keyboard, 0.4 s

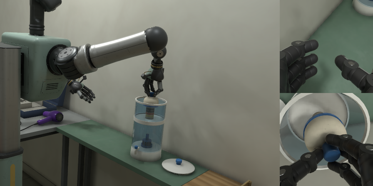R 101 353 1568, -1 97 25, -74 -18 65, 19, tips 0 -12 143, 23 8 145, 0 25 150, -23 8 144. L -274 502 1895, 78 60 -18, -22 0 -98, 25, tips 0 22 145, 23 -21 147, 0 -21 146, -23 -21 146. Camera 1506, 2 22 97, 100 -9 0

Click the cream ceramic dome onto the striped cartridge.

R> d1 f47 x15
